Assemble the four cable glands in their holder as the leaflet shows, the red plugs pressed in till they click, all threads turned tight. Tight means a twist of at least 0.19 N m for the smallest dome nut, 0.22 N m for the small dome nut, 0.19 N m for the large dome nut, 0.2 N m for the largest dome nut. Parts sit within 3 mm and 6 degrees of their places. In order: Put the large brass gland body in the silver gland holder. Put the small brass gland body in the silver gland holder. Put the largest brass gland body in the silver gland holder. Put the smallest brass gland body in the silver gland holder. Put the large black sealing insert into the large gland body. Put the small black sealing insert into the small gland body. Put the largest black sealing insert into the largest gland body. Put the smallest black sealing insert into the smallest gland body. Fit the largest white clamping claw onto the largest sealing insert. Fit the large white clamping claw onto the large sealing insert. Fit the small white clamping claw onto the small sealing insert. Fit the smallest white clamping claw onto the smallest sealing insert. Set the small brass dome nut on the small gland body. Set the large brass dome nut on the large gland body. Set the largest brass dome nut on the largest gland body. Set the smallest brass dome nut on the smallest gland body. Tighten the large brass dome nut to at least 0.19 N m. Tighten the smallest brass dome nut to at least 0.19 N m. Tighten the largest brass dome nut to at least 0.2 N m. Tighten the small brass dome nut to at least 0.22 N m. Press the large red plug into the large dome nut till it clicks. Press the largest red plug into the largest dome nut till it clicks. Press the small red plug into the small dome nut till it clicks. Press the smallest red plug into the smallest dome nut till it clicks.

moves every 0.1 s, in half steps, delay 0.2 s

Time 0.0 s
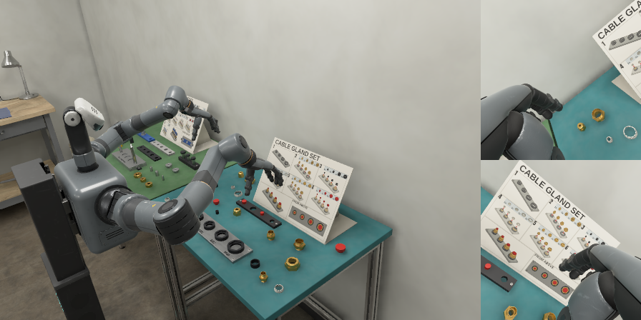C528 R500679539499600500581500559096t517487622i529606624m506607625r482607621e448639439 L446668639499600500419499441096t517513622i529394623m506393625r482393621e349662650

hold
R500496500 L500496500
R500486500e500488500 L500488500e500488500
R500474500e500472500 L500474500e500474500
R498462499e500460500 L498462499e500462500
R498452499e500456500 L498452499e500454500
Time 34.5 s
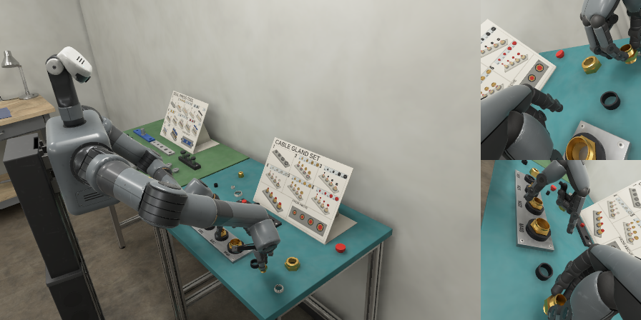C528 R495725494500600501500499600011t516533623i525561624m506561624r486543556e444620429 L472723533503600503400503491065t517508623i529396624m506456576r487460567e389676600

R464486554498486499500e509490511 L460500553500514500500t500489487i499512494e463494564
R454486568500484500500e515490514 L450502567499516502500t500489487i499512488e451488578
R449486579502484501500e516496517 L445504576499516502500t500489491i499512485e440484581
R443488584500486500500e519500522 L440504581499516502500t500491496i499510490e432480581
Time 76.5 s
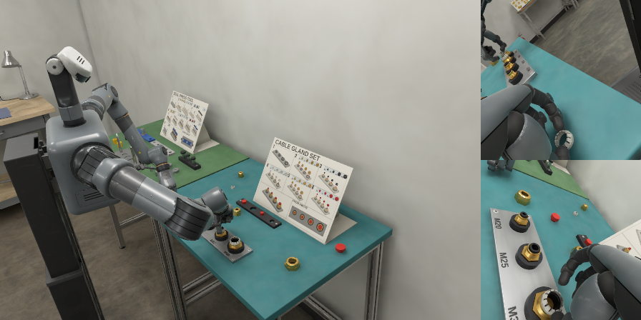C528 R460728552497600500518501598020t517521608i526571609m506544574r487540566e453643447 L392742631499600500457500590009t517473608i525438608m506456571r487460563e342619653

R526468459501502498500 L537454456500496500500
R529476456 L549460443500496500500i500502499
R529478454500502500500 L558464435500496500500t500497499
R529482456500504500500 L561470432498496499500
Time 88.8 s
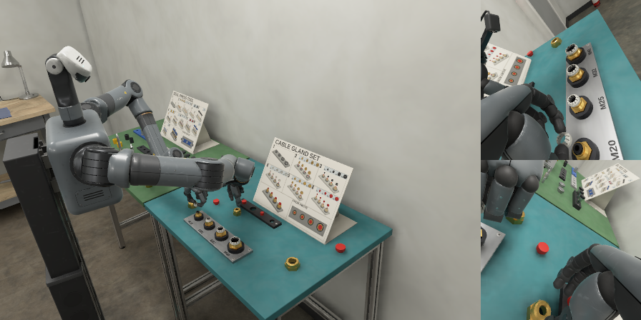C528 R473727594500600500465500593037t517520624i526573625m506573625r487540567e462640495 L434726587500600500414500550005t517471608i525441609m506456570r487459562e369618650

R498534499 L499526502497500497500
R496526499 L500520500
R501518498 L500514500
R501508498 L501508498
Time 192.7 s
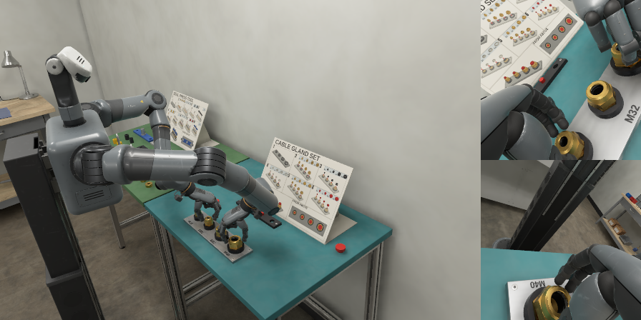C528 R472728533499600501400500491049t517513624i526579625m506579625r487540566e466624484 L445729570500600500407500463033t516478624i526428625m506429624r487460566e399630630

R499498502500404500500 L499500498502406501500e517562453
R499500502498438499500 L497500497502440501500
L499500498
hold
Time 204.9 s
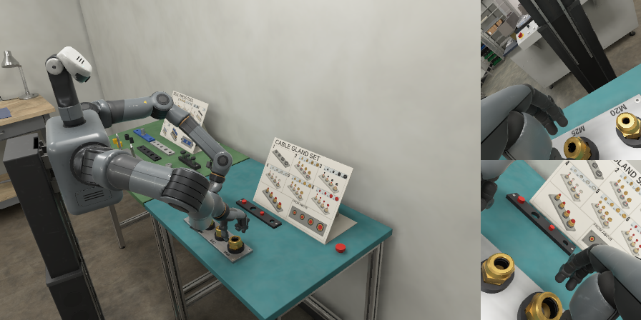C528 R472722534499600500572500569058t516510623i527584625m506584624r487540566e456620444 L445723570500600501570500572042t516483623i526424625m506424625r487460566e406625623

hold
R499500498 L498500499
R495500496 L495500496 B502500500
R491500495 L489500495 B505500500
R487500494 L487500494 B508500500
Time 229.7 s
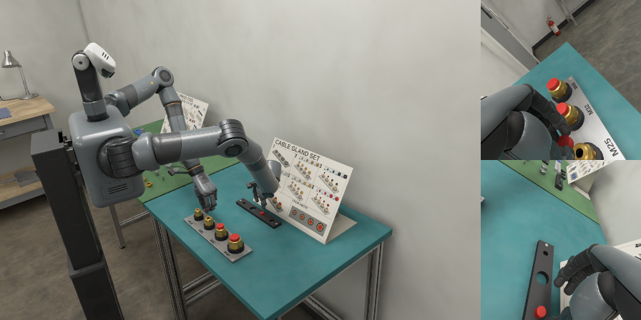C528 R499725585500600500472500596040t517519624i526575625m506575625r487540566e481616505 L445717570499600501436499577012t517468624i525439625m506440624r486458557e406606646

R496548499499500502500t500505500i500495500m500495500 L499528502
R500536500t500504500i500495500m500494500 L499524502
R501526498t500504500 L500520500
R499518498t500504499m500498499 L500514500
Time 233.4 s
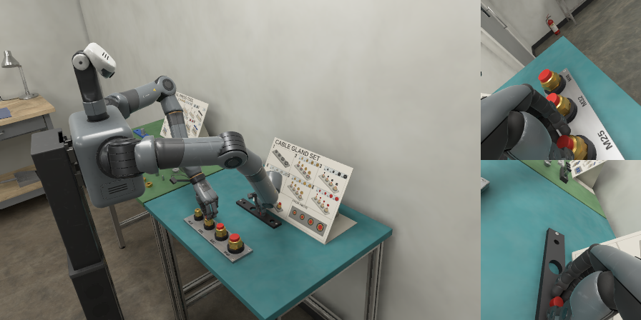C528 R499737585499600500472500596011t517532624i525560625m506560625r487541567e480627507 L445726570500600501436499577015t515470624i525439625m506439624r486458557e406615647

Rt501510497i500495498m500497498r500500498 L500484500500498500500t501505500i501493500m500494500r500501505
Rt502516494i499493496m500495496r500500497 L499470504500496500500t501503500i500496500m500496500r500502506
Rt502517494i499492496m500493496r500500497 L497464524500492500500t501500500r500501506
Ri499490497m500492497r500500497 L498464545500490500500t501499500r500501505
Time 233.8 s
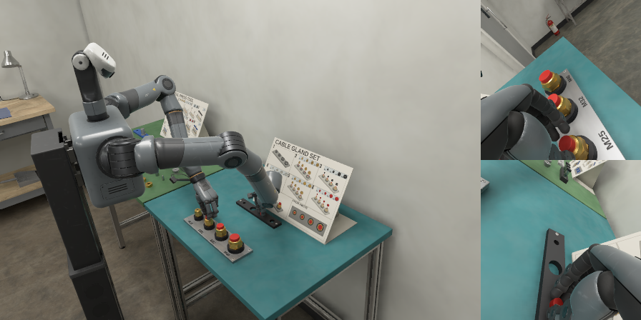C528 R499737585499600500472500596008t517533624i524557625m506557625r487541566e480627507 L445724570500600501436499577026t516475624i525433625m506433624r487459560e405612647

R500494500t501515495i499490497m500492497r500500497 L498470560500490500500
R498484501r500500497 L496480565500490500500r500500502
R498470501 L498486568500490500500
R492458500500498500500r500500497 L498490568500490500500
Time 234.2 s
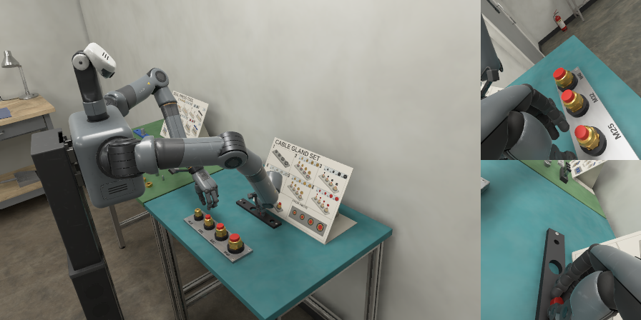C528 R499736584499600500472500596006t517535623i524558625m506557625r487541562e480626506 L445717578500600501431499573026t516474624i525432625m506432624r487460566e398607651

R473450501500496500500 L498492568500490500500
R450450501500494500500 L497492570500490500500
R431454501500494500500r500501498 L497494570502490501500
R420462503499494502500 L497496570502488501500
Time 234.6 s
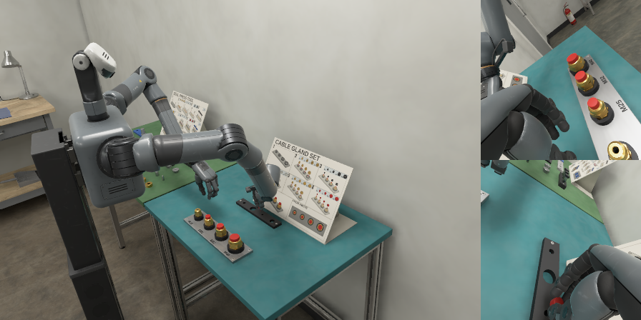C528 R495727585499600500470500596006t517535623i524557625m506557625r487541559e481615503 L444714595500600500425500566026t517474624i525432625m506432624r487460566e380605657

R414470503499494502500 L499498570500488500500
R414478503500496500500r500501499 L499500568500490500500
R414480503500496500500 L497500570499490502500
R412484502499494502500 L497500570500490500500
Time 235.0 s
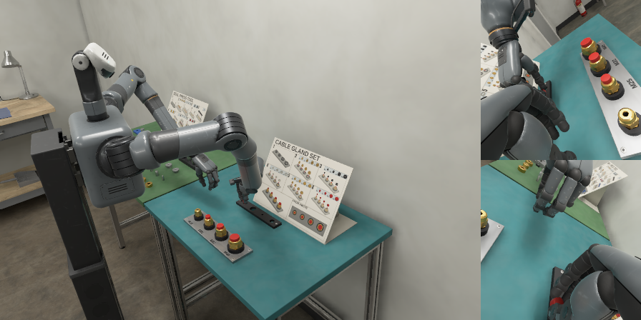C528 R477719585499600500467500594006t517535623i524557625m506557625r487542557e481608500 L444714611500600501420500560026t517474624i525432625m506432624r487460566e370605659

R410488502499494502500 L499500570500490500500
R410492504500494500500 L497502570500488500500
R410494502500494500500 L497504570500488500500
R412498502499494502500 L497506570502490501500
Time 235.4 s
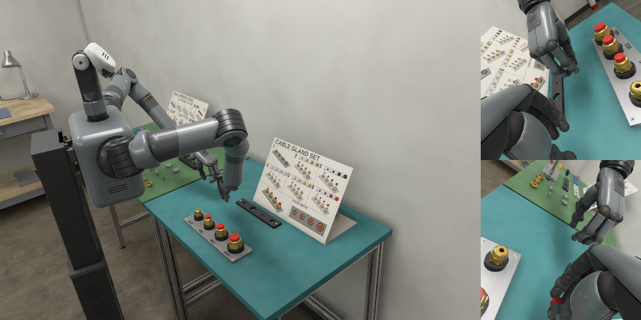C528 R460716586499600500463500593006t517535623i524557625m506557625r486542556e481607500 L443714624500600501416499554026t517474624i525432625m506432624r487460566e363606660

R416502501499494502500 L499506568502490501500
R425504502 L500508566500490500500
R439506502500496500500 L499508556500490500500
R458506501 L497508539500492500500
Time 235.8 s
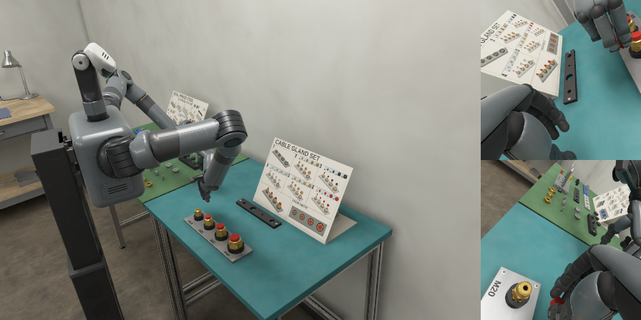C528 R441715586499600499459500591006t517535623i524557625m506557625r486542556e480609503 L443715639500600501412499547026t517474624i525432625m506432624r487460566e358607660

R479504500 L498504520
hold
hold
hold
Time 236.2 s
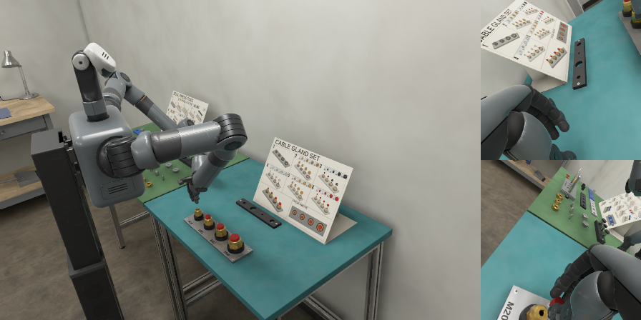C528 R432716587499600499458500591006t517535623i524557625m506557625r486542556e480612506 L442716648499600500409499542026t517474624i525432625m506432624r487460566e357609660

hold
hold
R501514498
R499526498
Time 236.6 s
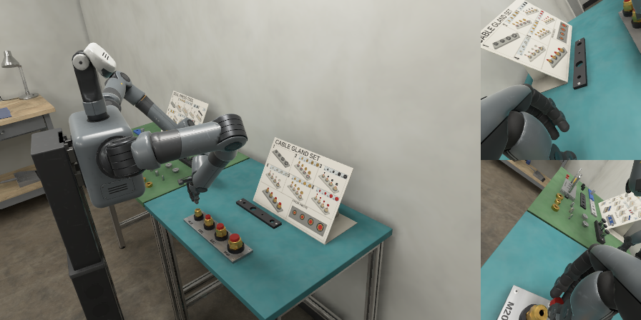C528 R432716586499600499458500591006t517535623i524557625m506557625r486542556e480612506 L442716648499600501409499542026t517474624i525432625m506432624r487460566e357609660

R499528498
R499522498
R501518498
R500516500
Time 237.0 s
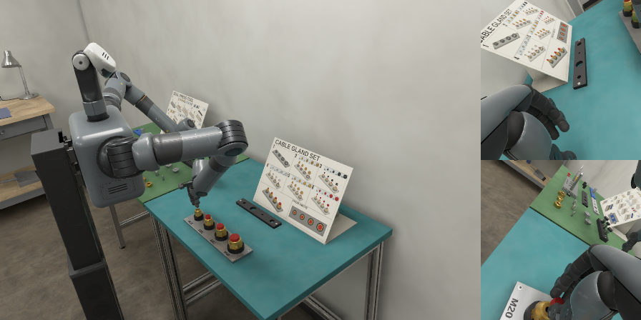C528 R432721586499600499458500591006t517535623i524557625m506557625r486542556e480617505 L443716648499600501409499542026t517474624i525432625m506432624r487460566e357609660

R498514499
R501514498
hold
hold
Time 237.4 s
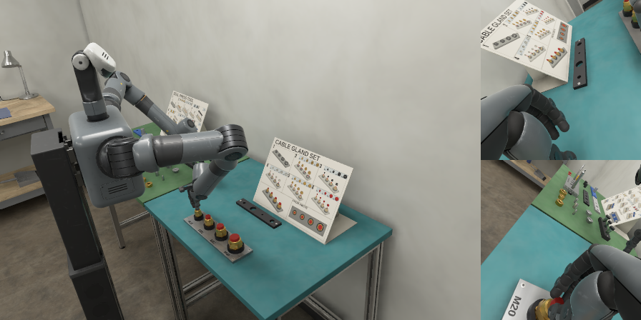C528 R432724586499600500458500591006t517535623i524557625m506557625r486542556e480620505 L442716648499600501409499542026t517474624i525432625m506432624r487460566e357609660

hold
R501508498t503524491i499486494m500488494r500500501
R501510498t504533485i498481491m500483491
R501514498t505534484
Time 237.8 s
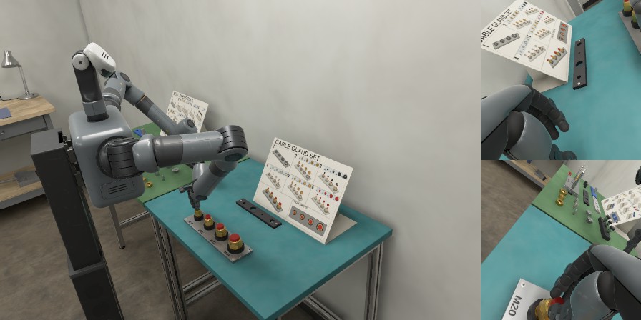C528 R432724586499600500458500591006t517535623i524557625m506557625r486542556e480621505 L442716648499600501409499542026t517474624i525432625m506432624r487460566e357609660

R501518498
R501522498r500500499
R501524498
R503524497498500499500
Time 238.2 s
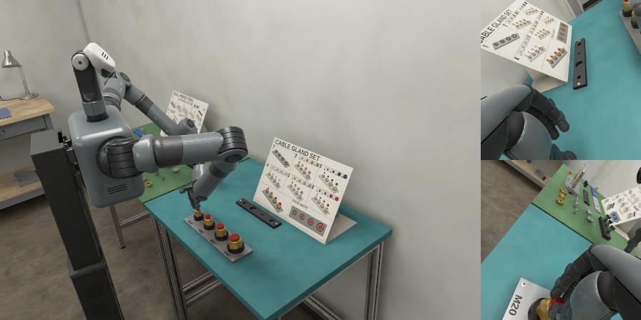C528 R432725586499600500458500591005t516535623i524556624m506557624r486542557e480622505 L442716648499600501409499542026t517474624i525432625m506432624r487460566e357609660

R503528497
hold
R503528497
hold
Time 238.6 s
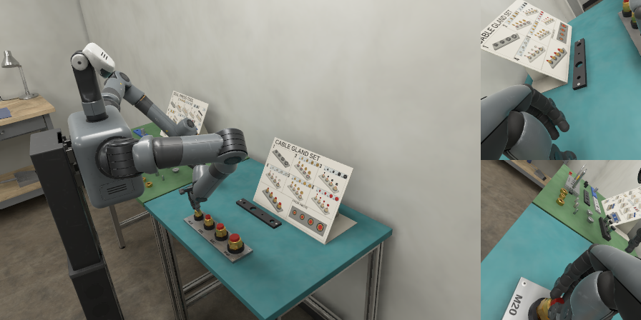C528 R431726586500600501457499590005t517534623i524555624m506556624r486542556e480623505 L442716648500600501409499542026t517474624i525432625m506432624r487460566e357609660

hold
R503518497
R503510497
R502502499
R501494498
R501492498
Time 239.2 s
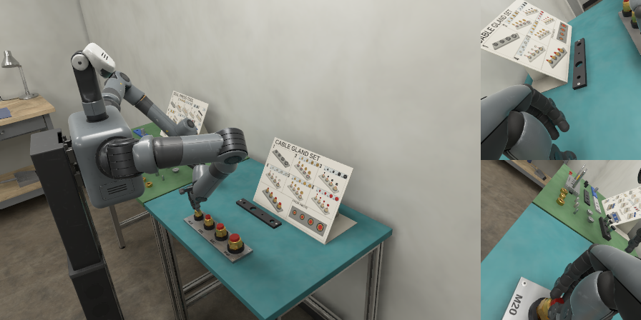C528 R432726586499600500457500590005t517534623i524555624m506556624r486542556e480622505 L442716648499600501409499542026t517474624i525432625m506432624r487460566e357609660

hold
hold
hold
R501502498t503526489i499486494m500487493
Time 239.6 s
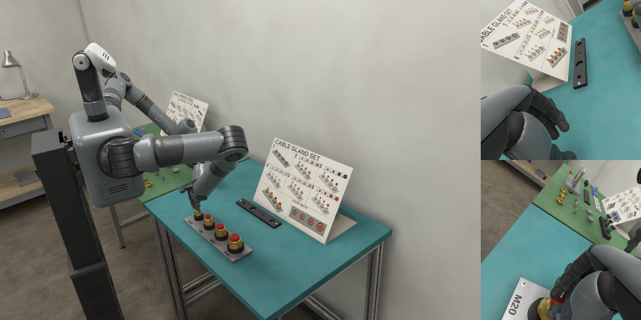C528 R432725586499600499458500591005t517535623i524556624m506557625r486542556e480621505 L442716648499600501409499542026t517474624i525432625m506432624r487460566e357609660

R501504498t501509497i500495498m500495498
R500504500500502500500t500499500i500501500m500501500
Rt500499500i500501500
Rt500499500i500501500m500502500
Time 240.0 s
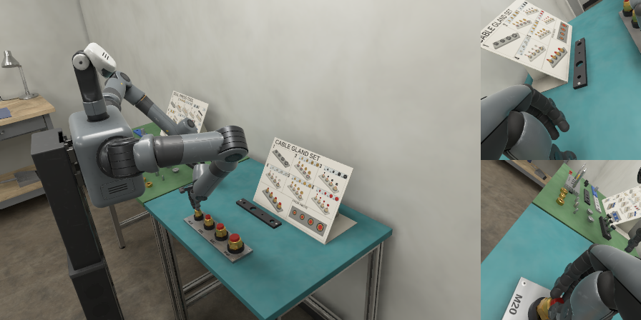C528 R432725586499600499458500591006t516535623i524557625m506557625r486542556e480621505 L442716648499600501409499542026t517474624i525432625m506432624r487460566e357609660

R501496498500502500500t500499500i500502500m500503500
R501484498500506500500t500495500i501506500m500506500r500499502
R503470497500508500500i501507500m500507500r500499505
R517464482500512500500t500497500i500505500m500504500r500500506
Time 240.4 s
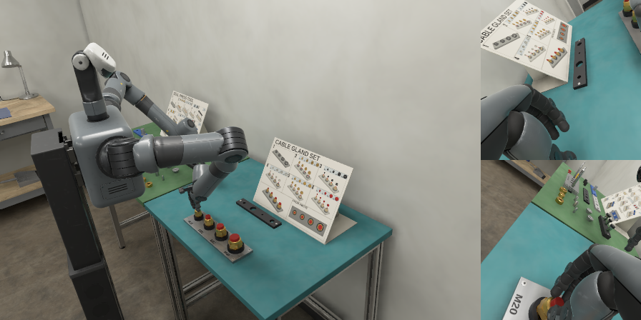C528 R432725586499600499459500591011t516532624i525559625m506560625r486542556e480622505 L442716648499600501409499542026t517474624i525432625m506432624r487460566e357609660

R535466464500514500500r500499506
R551472446500516500500r500499505
R564478435500516500500r500499504
R568484430500516500500t500501500e497468416
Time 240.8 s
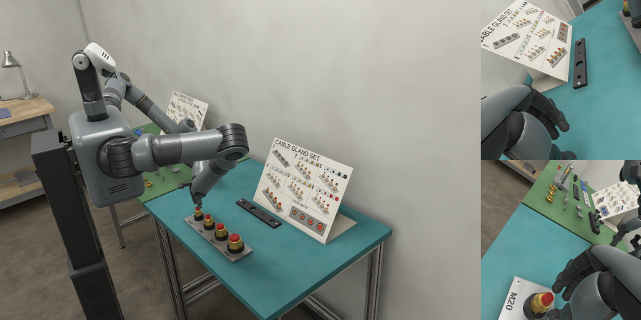C528 R436718582499600500467500594021t516528624i525566625m506566625r487541563e482616498 L442716648499600501409499542026t517474624i525432625m506432624r487460566e357609660

R568488430500516500500e490470418 Le496506501
R569490430498516499500e484476417
R567494432498516501500e480478424
R569496432500516500500
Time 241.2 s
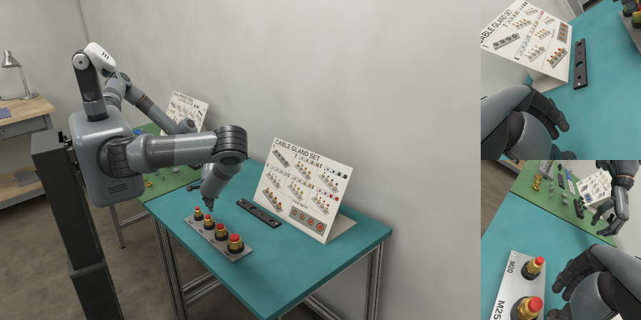C528 R450714567499600500479499598021t516528624i525566625m506566625r487540566e481610478 L443716648499600501409499543026t517474624i525432625m506432624r487460566e357609660

R569496432500514500500
R568498430498514499500
R570498428498516499500
R569500432500516500500
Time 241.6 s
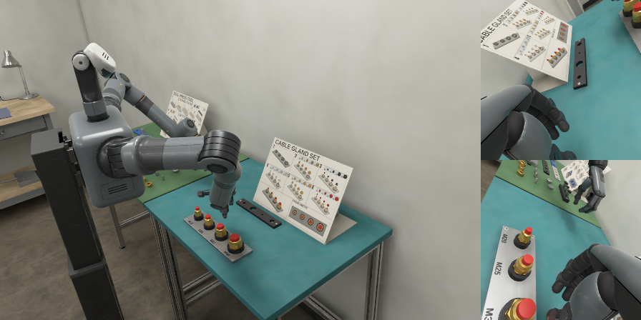C528 R465713553499600500490500600020t516529624i525566625m506566625r487540566e476606462 L442716648499600501409499542026t517474624i525432625m506432624r487460566e356610660

R569502432500516500500
R569504430498516499500
R569504430498516499500
R569504430500516500500
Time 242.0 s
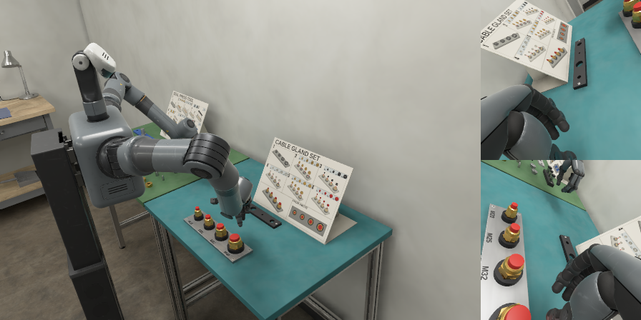C528 R480713537499600500503500600020t516529624i525566625m506566625r487540566e469603450 L442716648499600501409499542026t517474624i525432625m506432624r487460566e356610660

R567506432500516500500
R562508436500516500500
R552508446500516500500e488510482
R540506459500514500500e490512485
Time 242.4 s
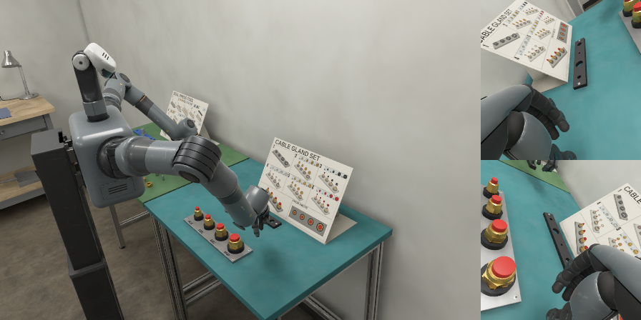C528 R496714522499600500515500599020t516529624i525566625m506566625r487540566e464602444 L442716648499600501409499542026t517474624i525432625m506432624r487460566e356610660

R529506471498510499500e494512490
R515502483498506499500e497508495
R505500495e499504498
hold
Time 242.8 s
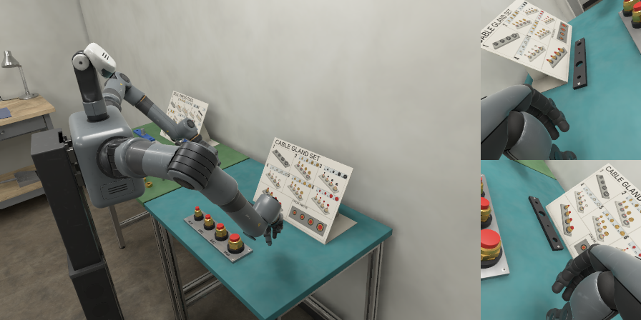C528 R505715512499600500525500597020t516529624i525566625m506566625r487540566e462604441 L443716648499600501409499542026t517474624i525432625m506432624r487460566e356610660

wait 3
R498500499
R498500501
hold
hold
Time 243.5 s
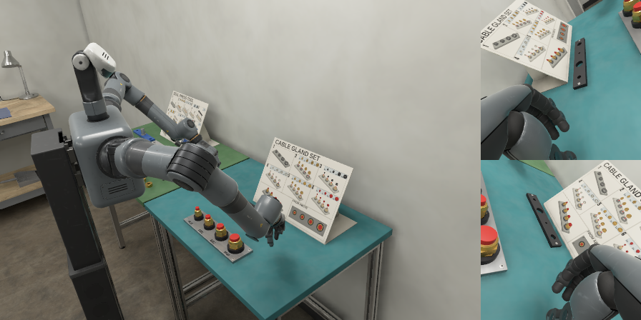C528 R506715512499600500525500597020t516529624i525566625m506566625r487540566e462604441 L443716648499600501409499542026t517474624i525432625m506432624r487460566e356610660

hold
R497476497t500494500i500505500m500505500 L495484496t500506500i501494500m500494500
R493450496t500489500i501510500m500510500e477472485 L490468493t500511500i501489500m500489500
R489428495t500484500i501515500m500515500e463466475 L486452490t500516500i501485500m500484500
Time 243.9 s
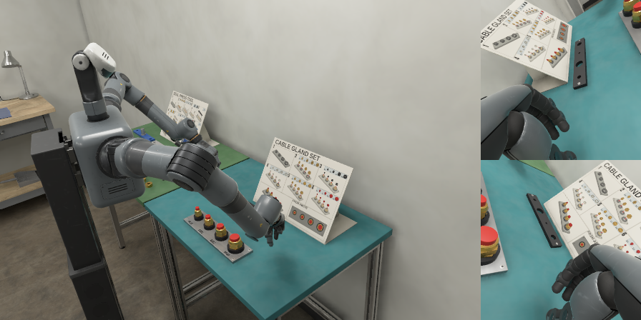C528 R505715512499600500525501597021t516529624i525566625m506566625r487540566e462604441 L442716648499600501409499542026t517474624i525432625m506432624r487460566e356610660

R486420492t500485500i501514500m500514500e456472471 L481444486i501488500
R486414492501500502500e450482465 L481442486
R488420490e448496463 L483446487i500498500e458484488
R492432492m500502500e455504469 L486454490e461494489
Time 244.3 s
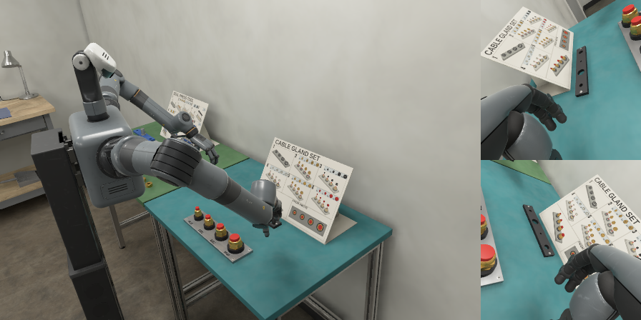C528 R503699511500600500526500597054t516511624i527582625m506582625r487540567e454598436 L439705646500600501409499542058t517490624i527416625m506416624r487460566e351604658

R493450494i500501500e469506479 L490468493
R496470499e482504489 L497482497
hold
R502500501 L500500500
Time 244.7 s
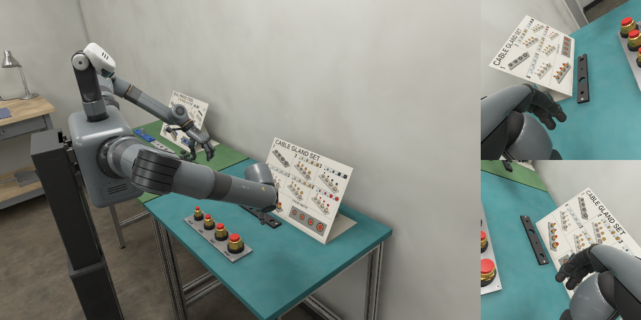C528 R501685509500600500526500597060t516508624i527585625m506585625r487540566e445598429 L437696644500600501409499542060t517492624i527415625m506415624r487460566e343601656

hold
hold
hold
hold
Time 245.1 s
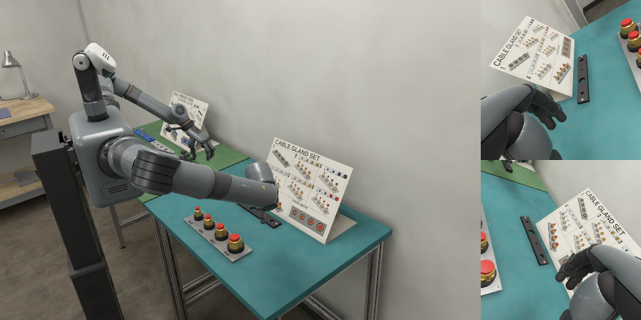C528 R501685509499600500525500597060t516508624i527585625m506585625r487540567e444598429 L437696644499600501409499542060t517492624i527415625m506415624r487460566e342601655

hold
hold
hold
hold
